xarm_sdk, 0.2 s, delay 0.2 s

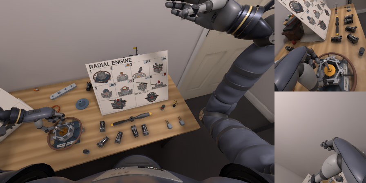R 454 -98 530, -11 99 5, 99 11 5, 96, tips 15 -12 123, 21 106 124, 4 106 125, -13 107 122, -28 104 102. L 306 383 84, -22 -23 -95, -71 70 -1, 10, tips 18 -29 107, 18 -65 108, 6 -43 74, -10 -40 65, -22 -39 59. Base. Head 0 54. Camera 124 1 626, 58 0 -81, 0 -100 0
right.set_servo_cartesian([454.5, -97.8, 530.4, 44.4, -86.2, -127.9])
right.set_gripper_position(850)
right.move_thumb(14.9, -12.0, 123.1)
right.move_index(21.1, 105.6, 124.2)
right.move_middle(3.9, 106.3, 125.3)
right.move_ring(-12.5, 106.7, 121.6)
right.move_little(-28.1, 104.3, 102.2)
left.set_servo_cartesian([305.7, 383.3, 84.4, -179.5, -18.4, -134.8])
left.set_gripper_position(88)
left.move_thumb(18.1, -29.2, 106.8)
left.move_index(17.5, -64.8, 108.2)
left.move_middle(6.3, -43.4, 73.8)
left.move_ring(-9.6, -40.2, 65.5)
left.move_little(-21.5, -39.1, 58.9)
base.move(0.0, 0.0, 0.0)
head.move(0.0, 54.5)

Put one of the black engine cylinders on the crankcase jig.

right.set_servo_cartesian([453.8, -98.1, 530.6, 44.7, -86.1, -128.2])
left.set_servo_cartesian([304.9, 383.3, 84.6, -179.5, -18.3, -134.8])
left.set_gripper_position(146)
left.move_thumb(18.1, -21.2, 115.3)
left.move_index(16.0, -74.8, 118.2)
left.move_middle(5.8, -45.4, 86.8)
left.move_ring(-9.6, -40.2, 65.6)
left.move_little(-21.1, -39.3, 58.4)
head.move(0.1, 54.5)
